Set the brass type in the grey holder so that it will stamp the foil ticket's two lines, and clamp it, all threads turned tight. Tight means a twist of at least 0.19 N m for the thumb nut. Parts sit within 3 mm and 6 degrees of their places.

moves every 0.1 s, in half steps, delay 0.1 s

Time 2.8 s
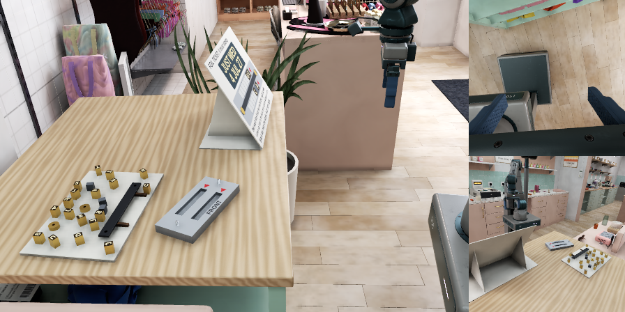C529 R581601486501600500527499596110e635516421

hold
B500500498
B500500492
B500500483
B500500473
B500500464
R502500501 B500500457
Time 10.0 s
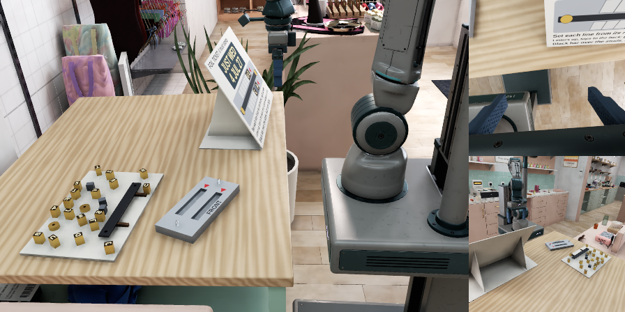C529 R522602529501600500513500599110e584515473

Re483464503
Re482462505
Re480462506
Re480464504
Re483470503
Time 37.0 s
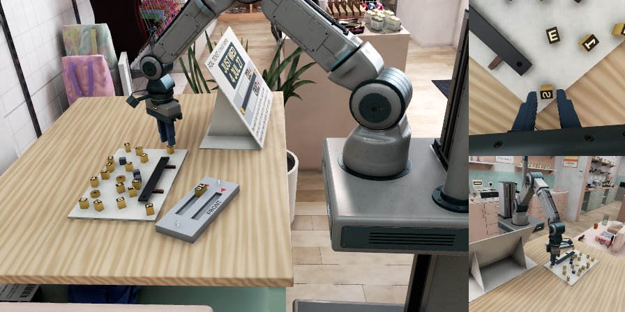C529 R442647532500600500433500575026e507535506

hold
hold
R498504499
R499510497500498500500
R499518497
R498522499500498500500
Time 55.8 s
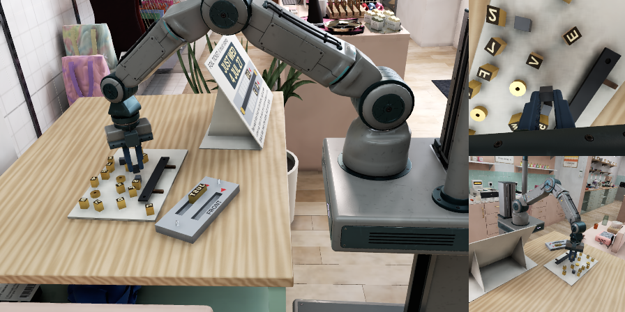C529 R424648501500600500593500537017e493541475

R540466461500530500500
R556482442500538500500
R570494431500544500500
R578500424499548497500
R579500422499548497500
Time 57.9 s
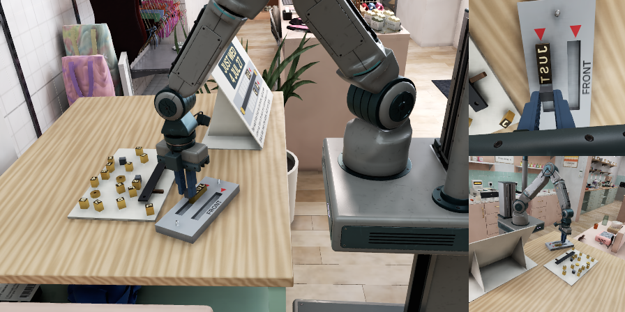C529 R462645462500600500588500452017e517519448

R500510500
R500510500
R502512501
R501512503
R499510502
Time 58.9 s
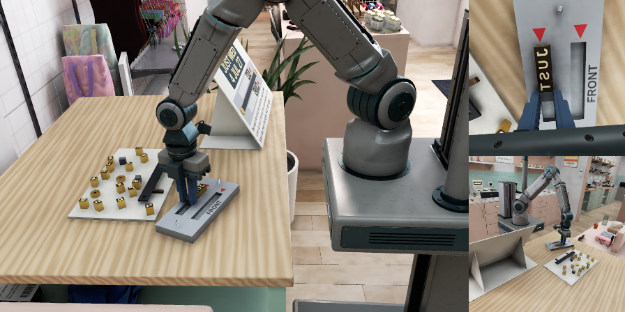C529 R462651463500600500588500452017e514522448

hold
hold
R499500502500500500510
R499500502500502500509
hold
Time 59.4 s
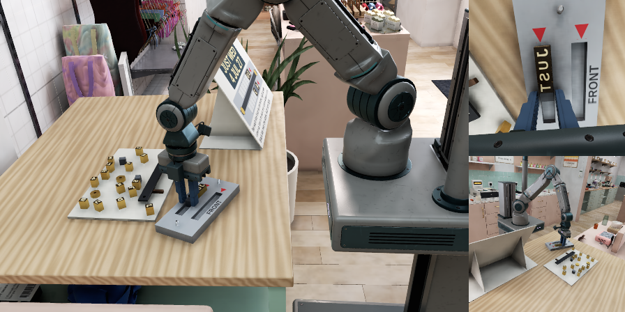C529 R462652463500600500587500452027e513523448

R500500500500500500500
R502498501
R500488500
R497476501500496500500
R487468505500488500500
R472464513500476500500
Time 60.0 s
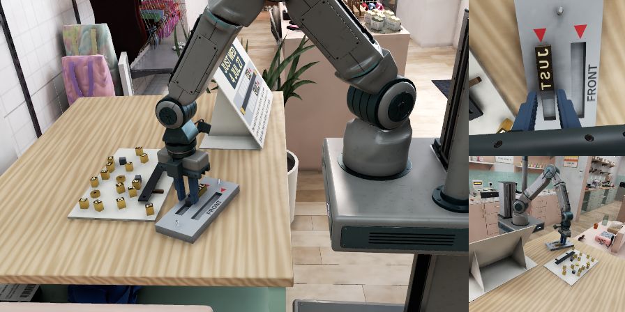C529 R462649463500600500588500452026e515521448

R449474525500458500500
R427486534500444500500
R410496542500436500500
R402500544500434500500
R399500545500434500500
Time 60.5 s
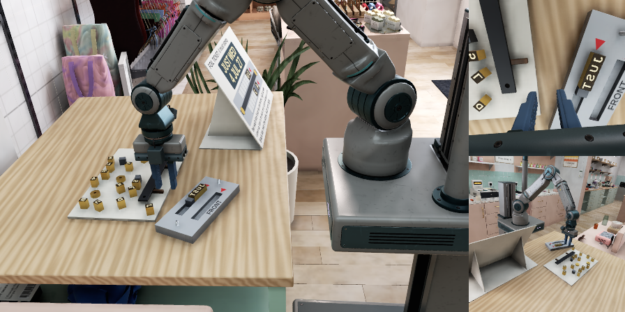C529 R446644470500600500600500491026e509524455

R399500545499434502500
R407502543499436502500
R421502536499440502500
R444508525499454502500
R464514516502468501500
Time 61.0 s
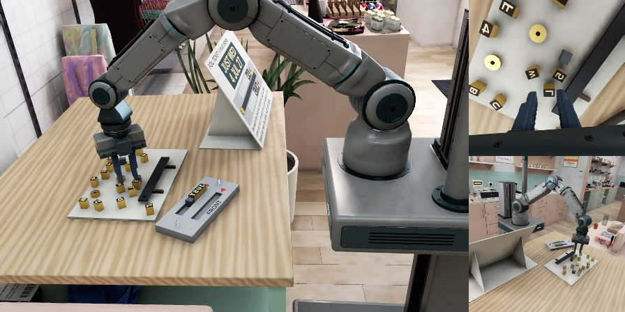C529 R421644481501600500587500548026e495538467

R483516508502484501500
R495514502
R500506500499500502500
hold
hold
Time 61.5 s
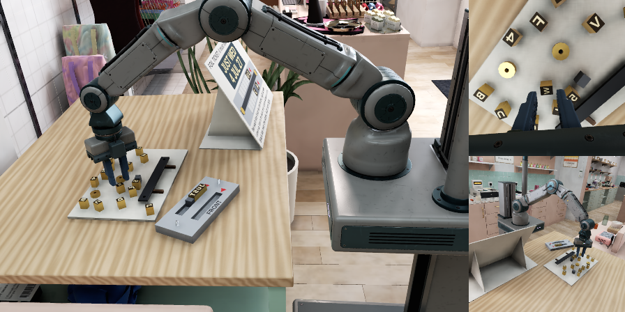C529 R416647484500600500579500561026e491543470

R500500500
hold
R500506500500498500500
R502512501
R502518501500498500500
R500520500
R500518500
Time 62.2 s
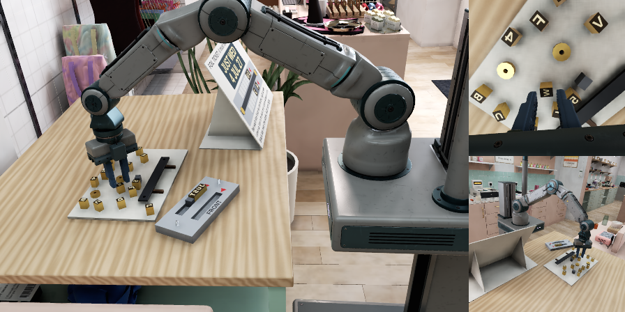C529 R417649484500600500579500562026e491544470

R500514500
hold
hold
R500500500500500500484
hold
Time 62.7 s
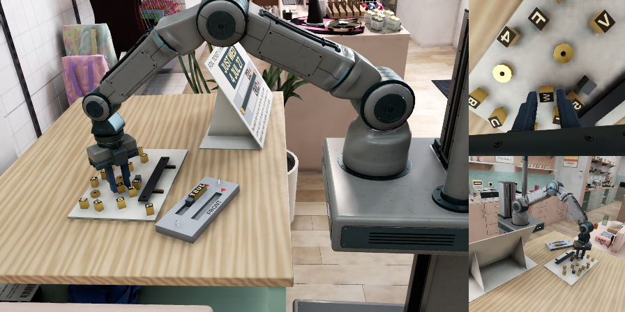C529 R417652483500600500578500562026e490546470

hold
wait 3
R500488500
R502474501
R505456498500504500500
R514448493500512500500
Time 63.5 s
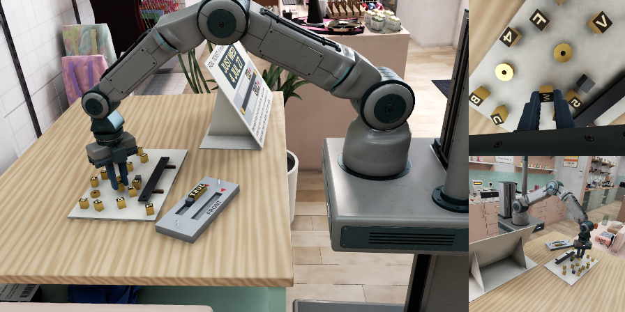C529 R417650483500600500578500562017e490544470

R533452482500530500500
R557466469501548498500
R581482454501564498500
R602494444500574500500
R613498438498578499500
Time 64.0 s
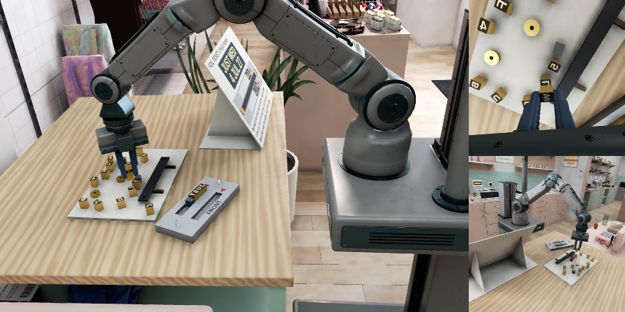C529 R428640477500600500595500532017e500532463

R613498438499578497500
R601502446499574497500
R586506454501568498500
R559512468501550498500
R534516480500532500500e513498473
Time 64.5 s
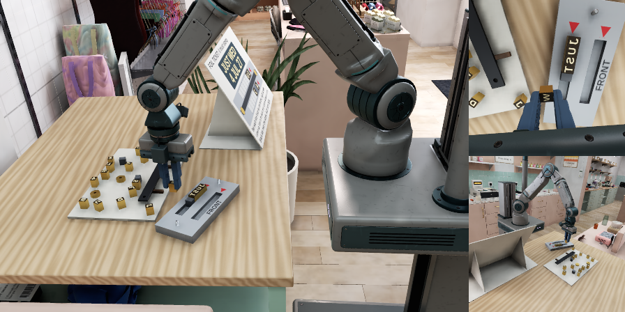C529 R455640462500600500594500465017e517519450

R515518492500516500500e501506485
R505514498e494506495
R500508500e494504499
Re497502501
R500500500
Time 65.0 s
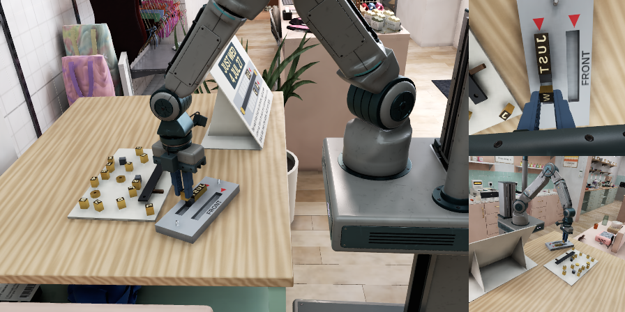C529 R460644459500600500587500451017e518520446

hold
hold
hold
R500502500
R500504500
R500508500
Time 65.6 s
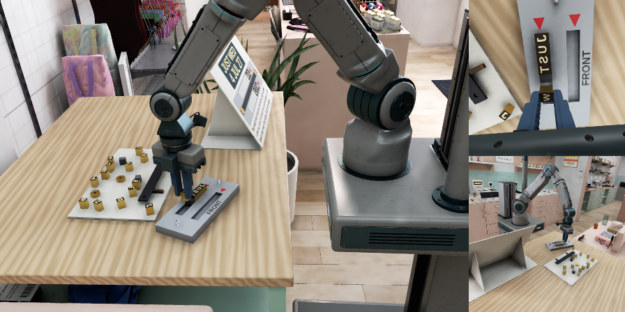C529 R460644459500600500587500451017e518520446

R500510500
R500510500
R500510500
R500510500
R499512502
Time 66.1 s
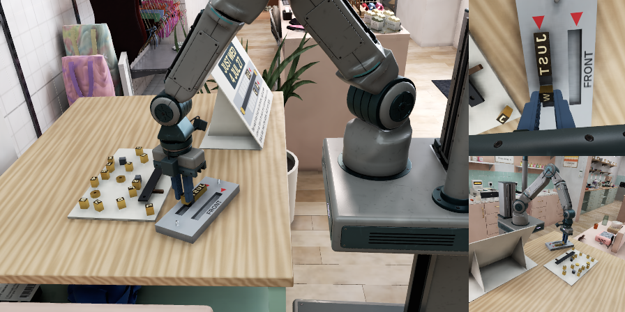C529 R460647459500600500587500451017e516521446

R499512502
R500512500
R502510501
R501510503
R501508503
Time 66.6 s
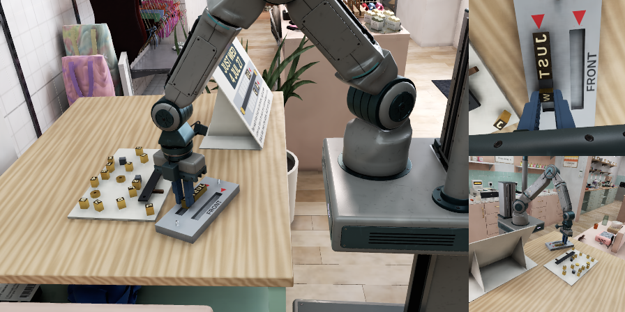C529 R460650460500600500587500451017e514523446

hold
R500502500
hold
hold
R499500502500500500510
R499500502500500500509
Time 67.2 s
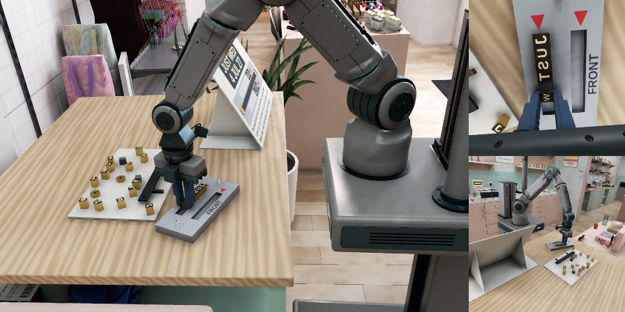C529 R460651460500600500587500451017e513523446

R500500500
hold
hold
R499490502
R498478504500498500500
R493468514500488500500
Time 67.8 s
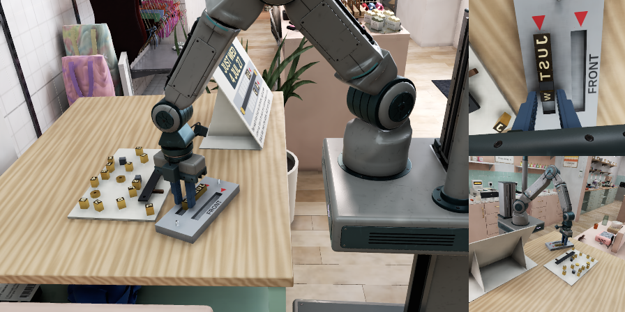C529 R460650460500600500587500451026e513523446

R485466528500476500500
R468476554500460500500
R454488578500444500500
R442496599500436500500
R437498610500432500500
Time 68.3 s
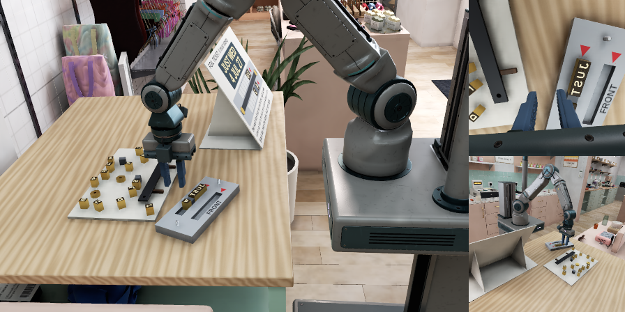C529 R452644473500600500599500484026e513521454

R436500613500430500500
R435500615500430500500
R435500615499430502500
R436500613499430502500
R440500604501432503500
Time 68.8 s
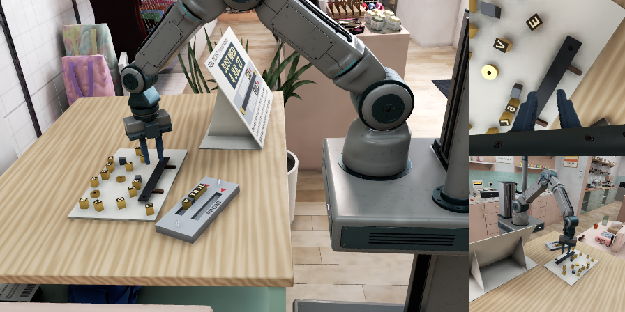C529 R435644504500600500588500547026e501530476

R447502590502436501500
R462508566500450500500
R475514544500466500500
R488516521501482503500
R495512506
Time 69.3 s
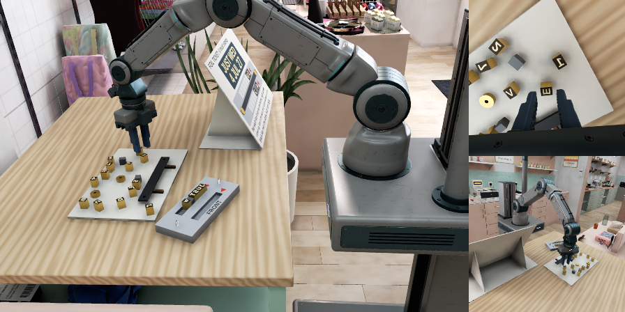C529 R424646523501600500559500581026e495543492

R500508500
hold
hold
hold
R498504499
R498510499
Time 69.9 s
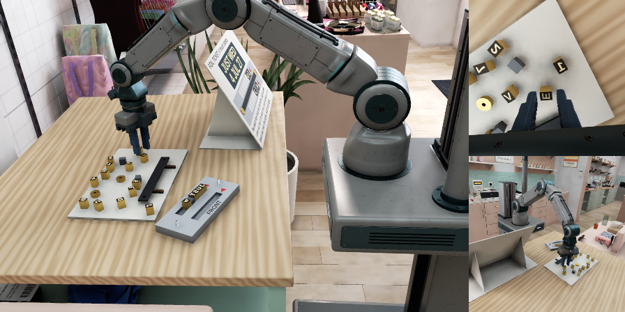C529 R424647523500600500558500582026e494544493

R499516497500498500500
R499520497
R500518500
R500514500
hold
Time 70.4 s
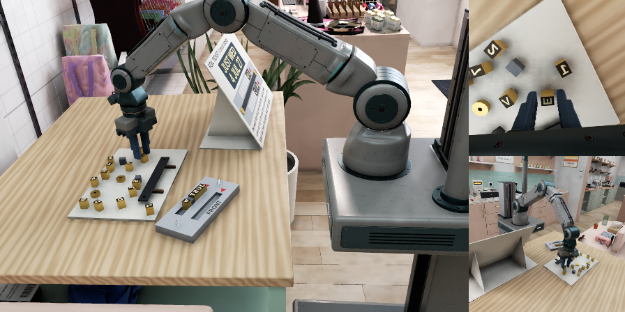C529 R424651522500600500557500582026e493546493

R500502500
R500500500500500500484
hold
R500500500
hold
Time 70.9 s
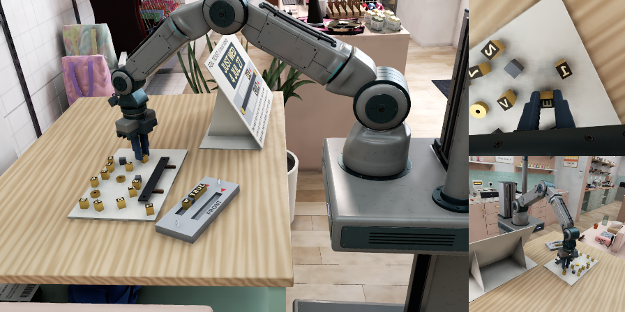C529 R424652522500600500557500582017e493546494

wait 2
R500488500
R500474500
R504456495500496500500
R508448488500488500500
R517452468500472500500
R530466446501454498500
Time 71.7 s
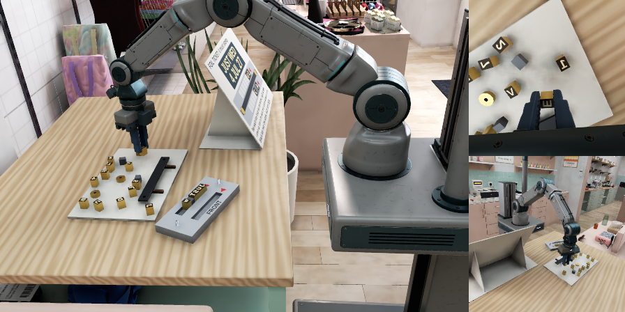C529 R424644521499600500554500584017e496541492

R542482420501440498500
R550494402500430500500
R557500392500426500500
R561500389501426498500
R559498389501426498500
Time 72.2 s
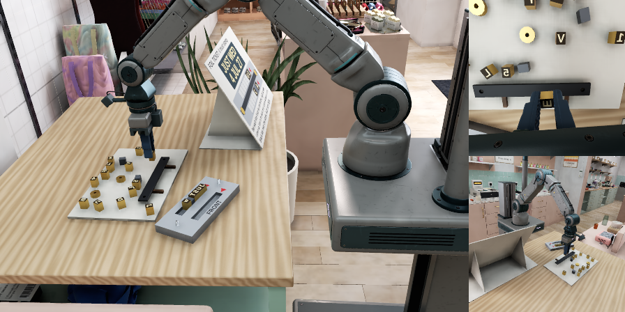C529 R436640500499600500501500600017e505528485

R559500389498426499500
R558500390498426499500
R557500392500428500500
R552500403500430500500
R545504417501436498500
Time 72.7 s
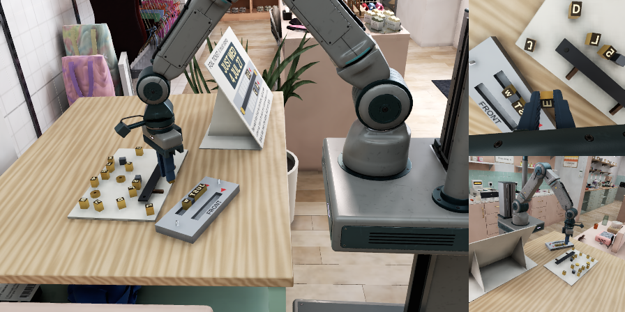C529 R451640470500600500437500578017e514519477

R531512444499454497500
R516518466498472499500
R507518486500486500500
R504514497
hold
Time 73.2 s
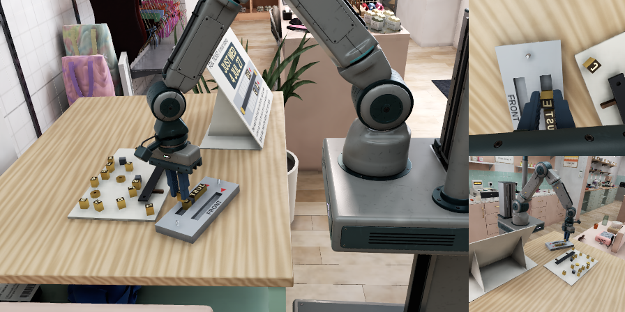C529 R458643456500600500413500549017e515518474

hold
hold
R498502499
R498504499
R500508500
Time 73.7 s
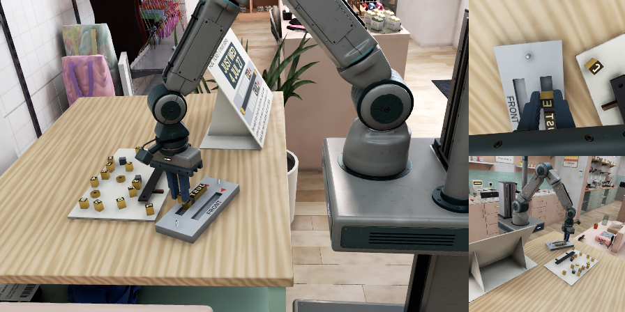C529 R458644456500600500413500549017e514519474

R500510500
R500510500
R500510500
R500512500
R500512500
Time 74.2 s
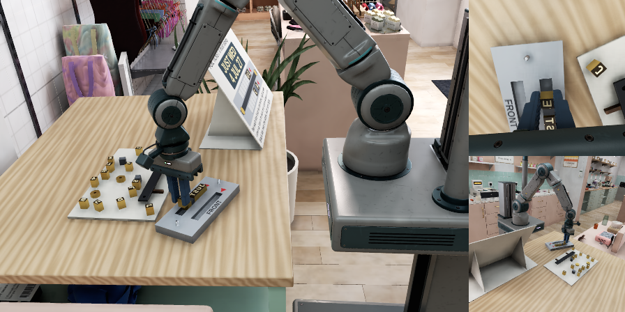C529 R458647456500600500413500549017e512520473

R500512500
R500510500
R499510502
R501510503
R501508503
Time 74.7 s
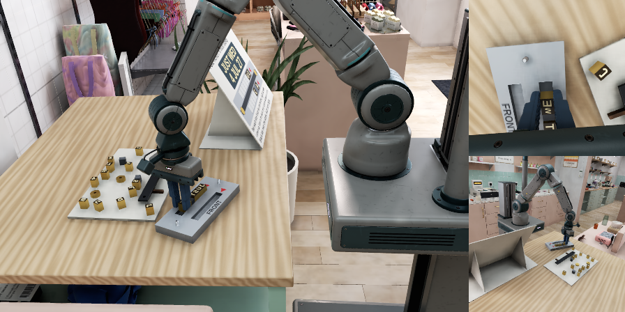C529 R458650456500600500413500549017e510522473

hold
R501502503500500500500
hold
hold
R499502502500500500510
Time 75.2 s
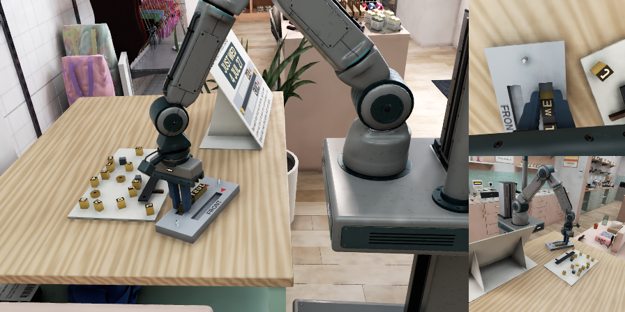C529 R458651456500600500413500549017e510522473

R499502502500500500509
R500498500
R500488500
R500478500500504500500
R492468503500518500500
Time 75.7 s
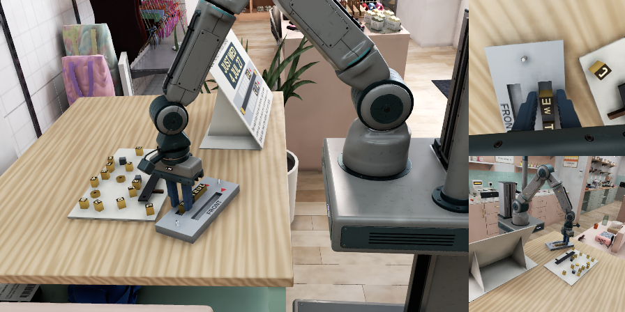C529 R458650457500600500413500549026e510522474

R480466504500536500500
R464476510500562500500
R448488516500584500500
R437496517500596500500
R432500519500600500500
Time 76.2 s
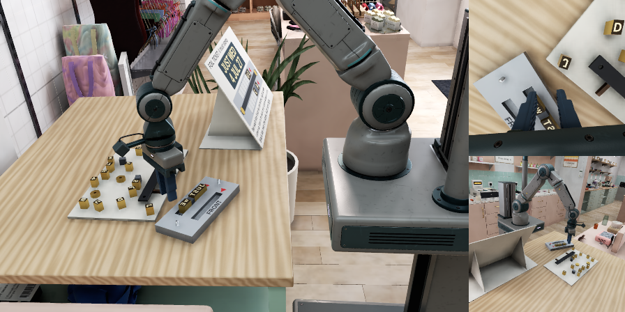C529 R449644459500600500449500586026e511521471

R428500521500602500500
R427500523500604500500
R428500521500604500500
R430500518500602500500
R434500518499598502500
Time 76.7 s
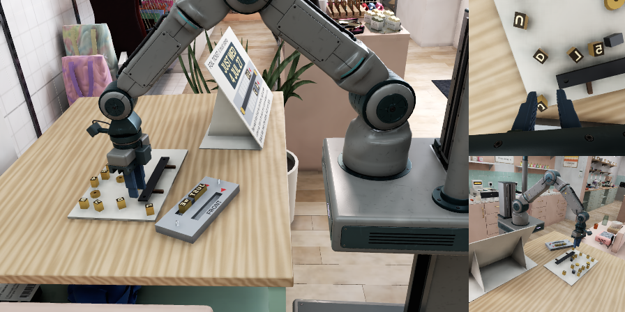C529 R430644465501600500541499591026e501530465

R443504517499590502500
R461510513500570500500
R475514506500548500500
R488514503499524502500
R496512503499508502500
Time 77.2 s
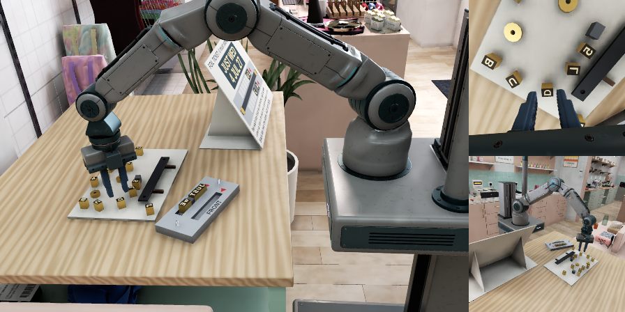C529 R419646468501600500588500548026e494540460

R499506502
hold
R501500498
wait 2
R502506501
R503510504
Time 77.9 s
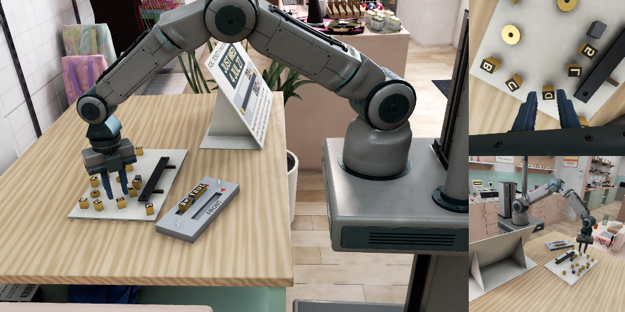C529 R419647468500600500589500546026e493541460

R503516504
R502520501
R500520500
R500514500
R500506500
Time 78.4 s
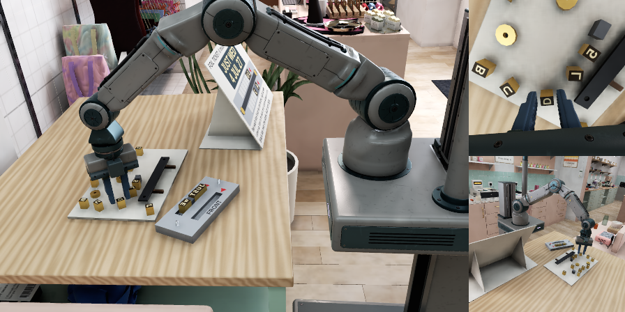C529 R419652469500600500589500547026e492543460

R502502501
R500500500500500500484
R500500500
hold
hold
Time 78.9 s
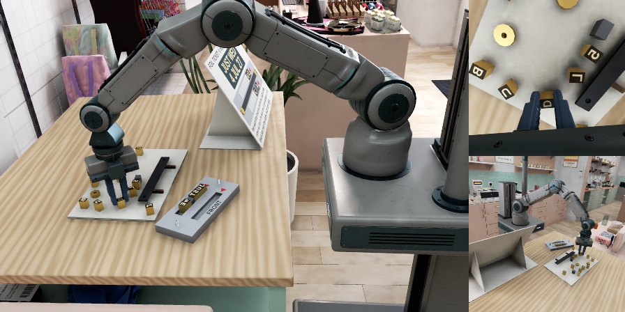C529 R419652469500600500589500546017e492544460

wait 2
R500488500
R500474500500498500500
R503456499500494500500
R508448497500486500500
R519454493500464500500
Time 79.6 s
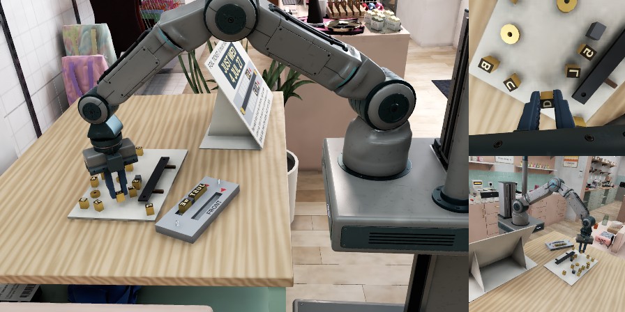C529 R420646468500600500587500549017e493541460

R532466488501440498500
R545482484500422500500
R555494477500412500500
R562498476502406501500
R563498474502404501500
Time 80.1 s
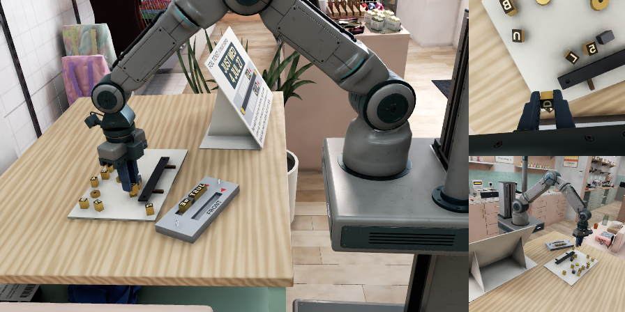C529 R430640464500600500540500592017e501531463

R563500474500404500500
R563500474501404498500
R563500474501406498500
R561500473500406500500
R555502477500410500500
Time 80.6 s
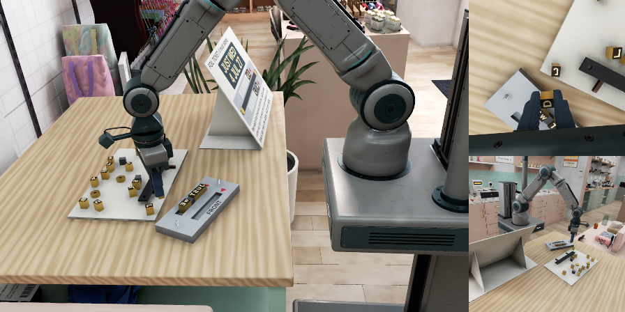C529 R447640457500600500454500589017e510522468

R546504482500418500500
R532510488501440498500
R520516494499462497500
R510518498498482499500
R503516499500494500500
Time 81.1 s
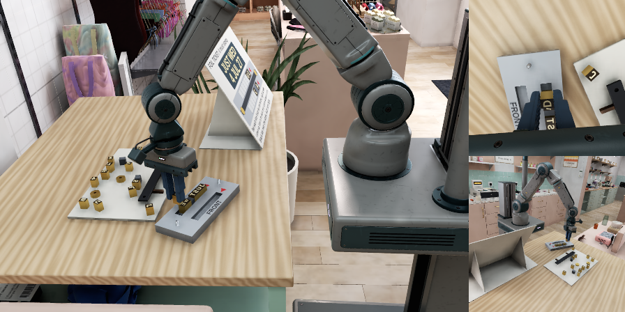C529 R457643453501600500413500550017e514519471

hold
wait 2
R500500500
hold
R500502500
R502506501
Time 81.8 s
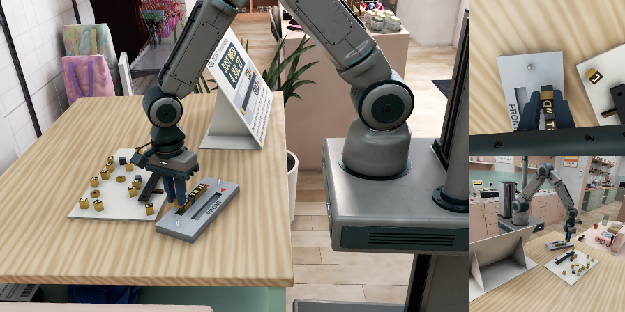C529 R457644453500600500413500549017e513520471

R502508501
R500510500
R500512500
R500512500
R499510502
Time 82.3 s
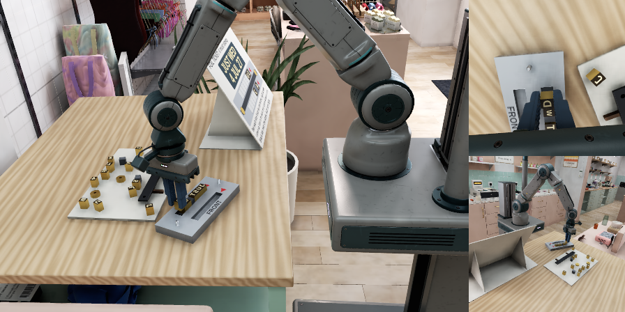C529 R457647453500600500413500549017e511521471

R499510502
R500512500
R500512500
R501510503
R501508503
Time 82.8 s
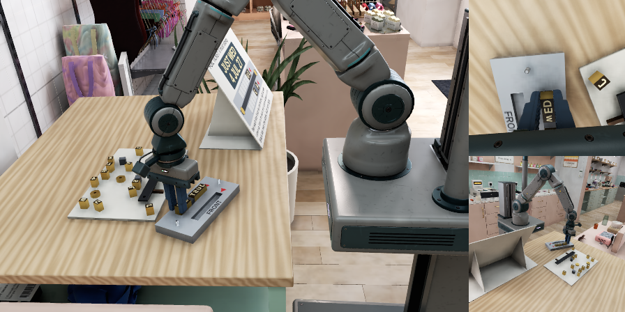C529 R457650453500600500413500549017e509522471

R501506503
R499504502
hold
hold
R500500500500500500510
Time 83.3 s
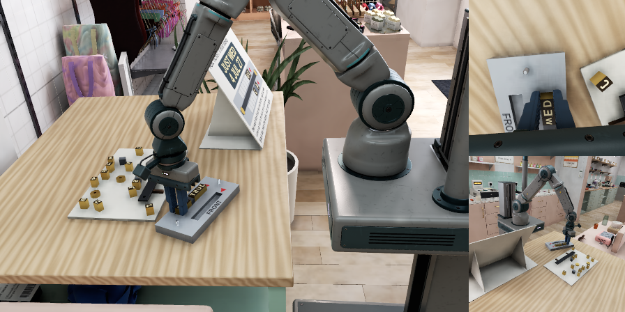C529 R457651453500600500413500549017e508523471

R500500500500500500509
hold
hold
R500498500
R499488502
R496478503499502502500
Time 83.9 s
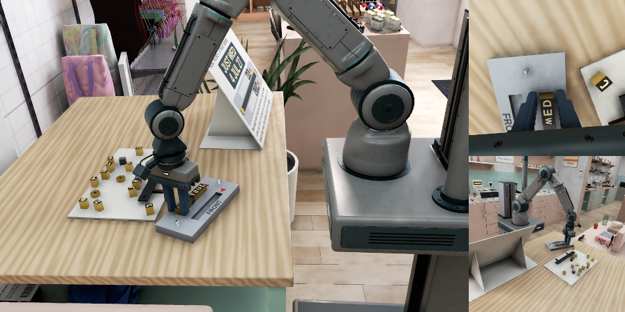C529 R457651453501600500413500549026e508523471

R487468509499510502500
R473466520500520500500
R445476536501536498500
R421488551500548500500
R402498562500554500500
